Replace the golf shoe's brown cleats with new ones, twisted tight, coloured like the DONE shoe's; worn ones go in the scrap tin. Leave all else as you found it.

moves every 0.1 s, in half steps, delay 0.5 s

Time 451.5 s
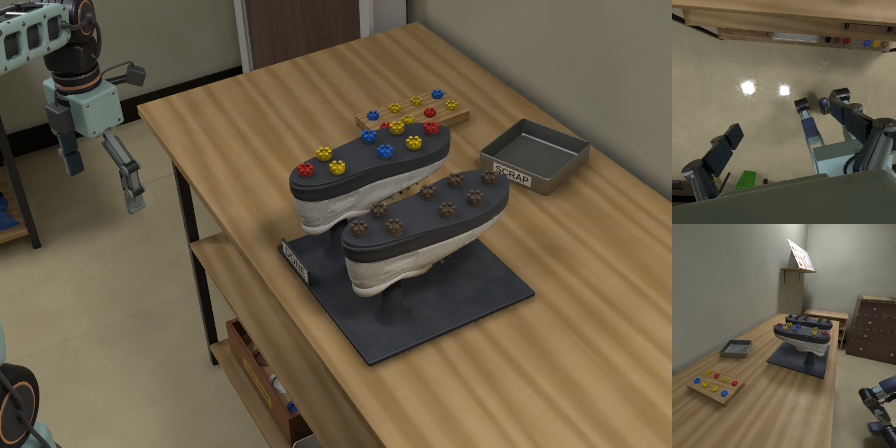C538 R403702542500600500572500431138e386616457

hold
R500496500
R500484500e500484500
R500468500e500466500
R500456500e500456500
R500448500e500458500
R500448500e499458498
R500458500e500458500
R500460500e500458500
R500458500e500458500
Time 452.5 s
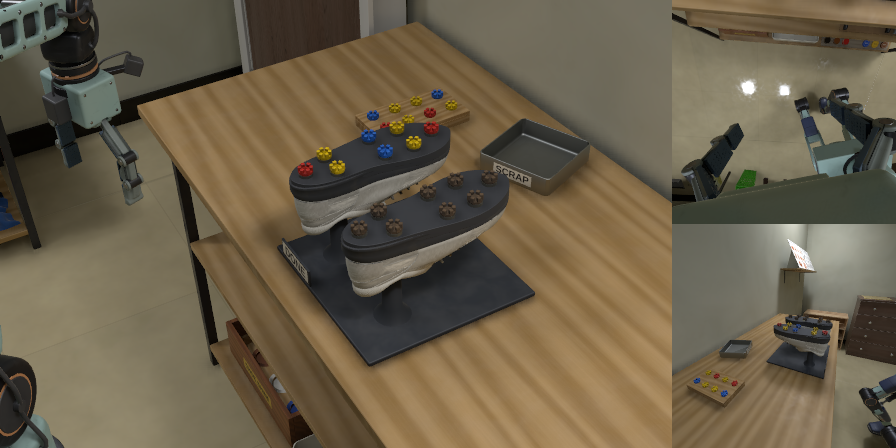C538 R403697542500600500572500431138e386612457

R500460500e500458500
R500460500e500458500
R500464500e501458502
R500472500e501460502
Re501478502
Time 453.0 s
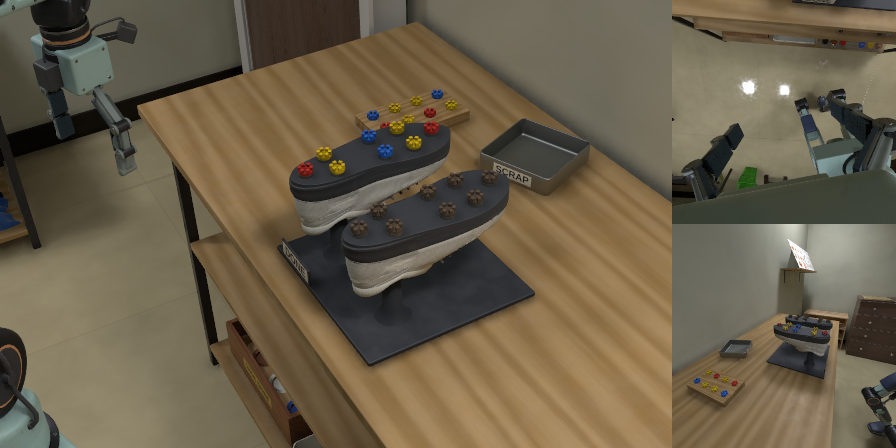C538 R403684542500600500572500431138e386601457

hold
hold
hold
hold
hold
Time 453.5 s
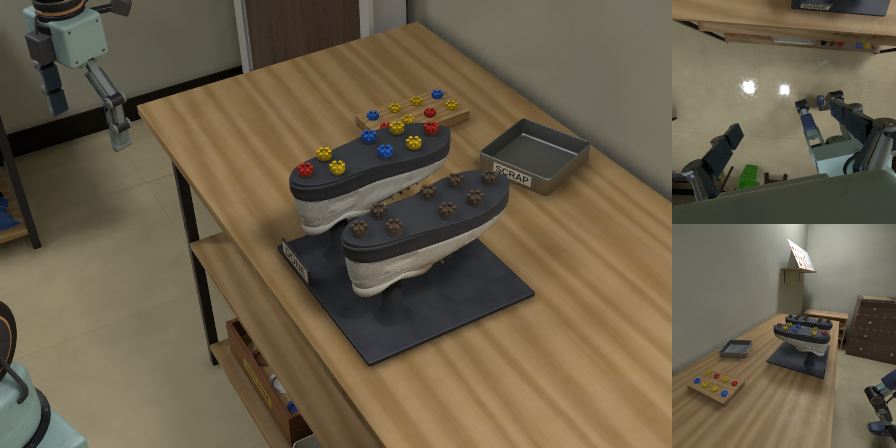C538 R403675542500600500572500431138e386590457

B501501499
B503504497
B506508495
B508511493
B510514491
B513517489
B515521488
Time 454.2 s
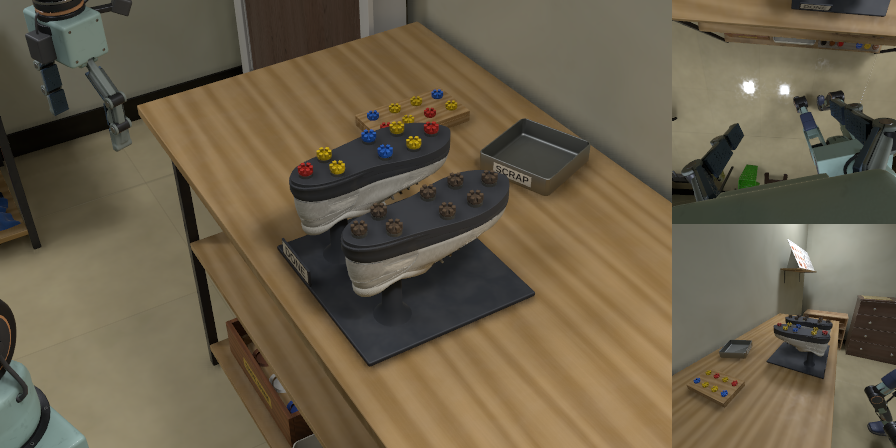C538 R403675542500600500572500431138e386589457

B517523486
B519525484
B521528482
B522530481
B524532479
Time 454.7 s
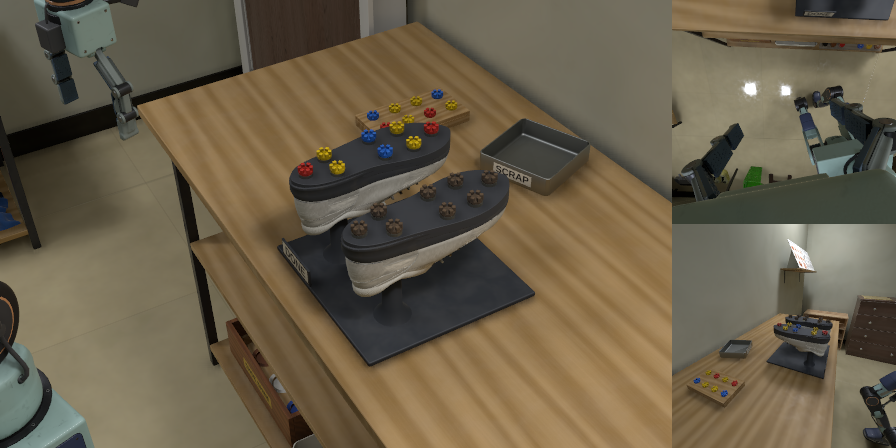C538 R405675550500600500570500429138e385589465

B525533479
B527535478
B528537477
B528537476
B529538475
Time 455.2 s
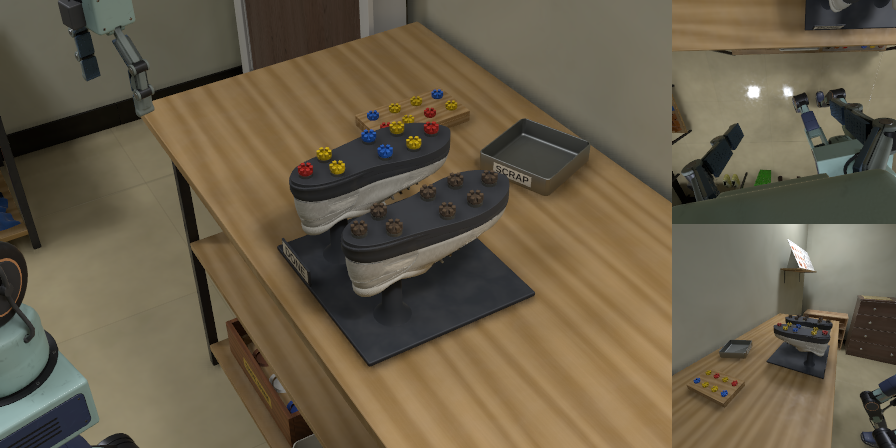C538 R409675567500600500565500424138e384589482

B529538475
B529539475
B529539475
B529538476
B529537476
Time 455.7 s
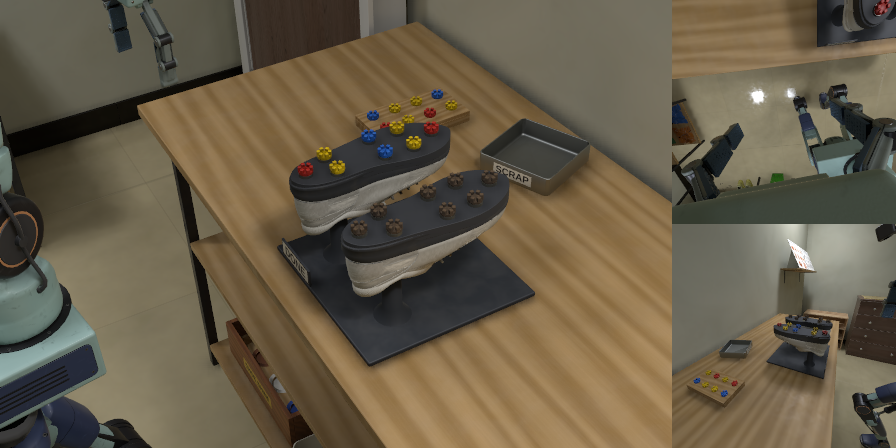C538 R417675588500600500558500419138e384589505

B528536477
B527535478
B525534479
B524532479
B522530481
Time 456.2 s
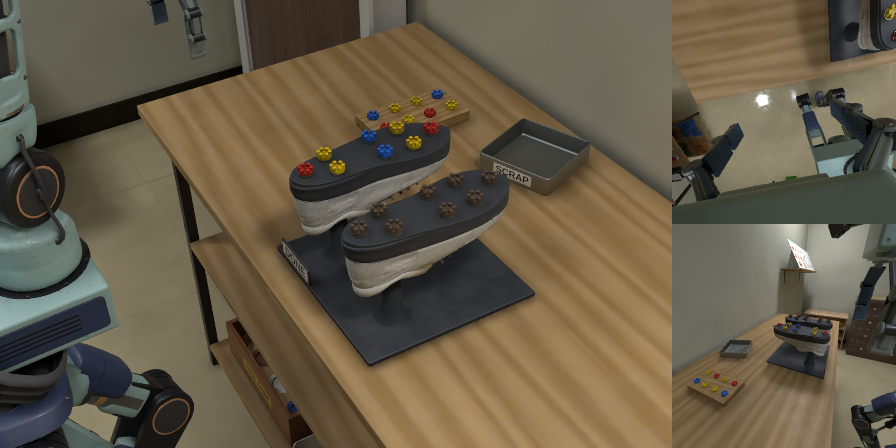C538 R428675609500600500551500414138e387589530

B521528482
B519525484
B517523485
B515520487
B513518489
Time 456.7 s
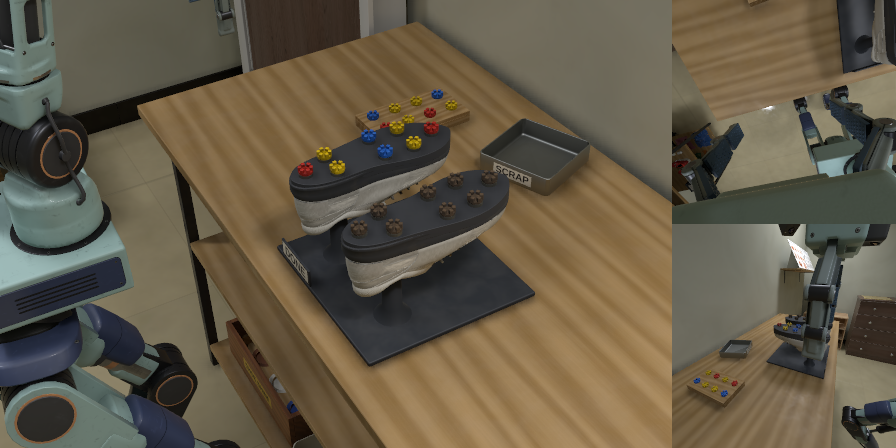C538 R438675628500600500543500410138e392589552

B510514491
B508511493
B506508495
B504505497
hold
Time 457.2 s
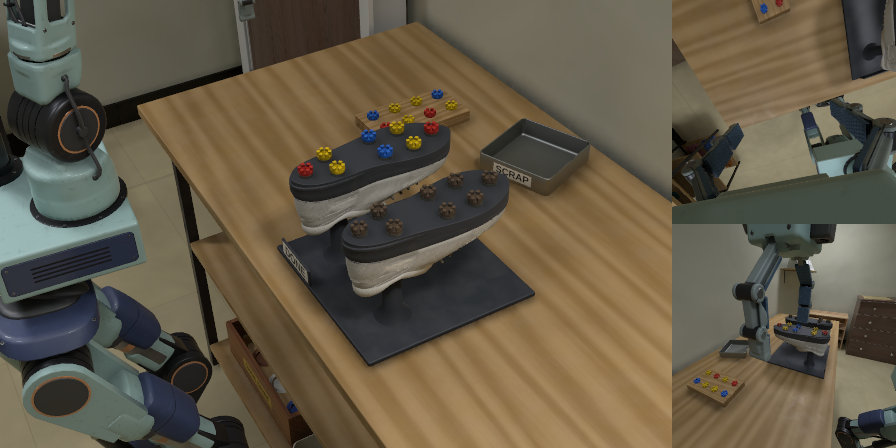C538 R447675640500600500538500407138e396589568

hold
R516502490500506500460
R534504479500514500460
R562506463500524500460
R582506448500532500460
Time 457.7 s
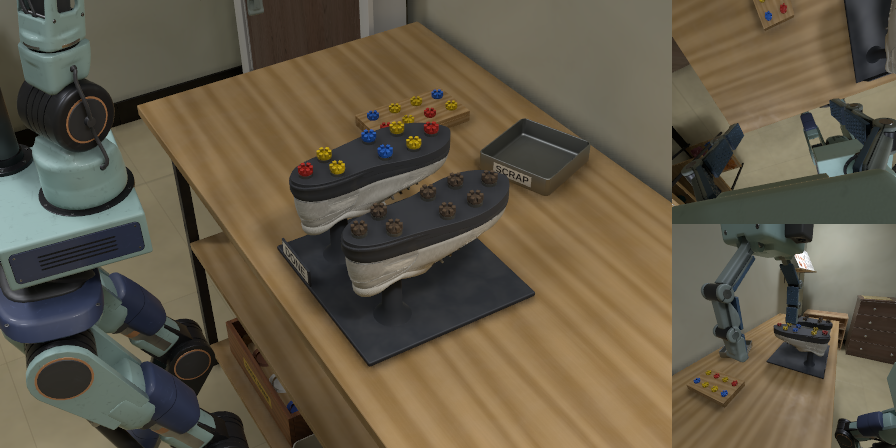C538 R450675644500600500536500407138e398589574

R591508439500536500460
R588510436500536500460
R583510428500536500460
R579510422500538500461
R573510415499538497500
